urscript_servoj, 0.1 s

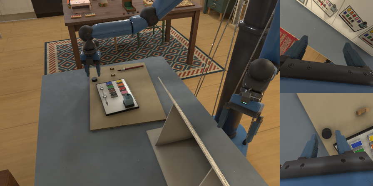R joints 12 47 42 0 -90 -70, 675 -348 874, 0 0 -100, -84 54 0, 47. L joints 21 -9 130 0 -91 167, 435 353 929, 47 18 -87, 17 -98 -11, 94. Torso joints 690. Base. Camera 981 619 1505, -41 -67 -62, -85 53 -1
servoj([0.2176, 0.8264, 0.7403, -0.0034, -1.5659, -1.2179]) # right
rq_move(128) # right
servoj([0.3691, -0.1615, 2.2754, 0.0018, -1.5909, 2.9200]) # left
rq_move(0) # left
set_torso([0.690])
set_base([0.000, 0.000, 0.0000])

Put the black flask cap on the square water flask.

servoj([0.2150, 0.8298, 0.7189, -0.0041, -1.5471, -1.2192]) # right
set_base([0.000, 0.000, 0.0002])
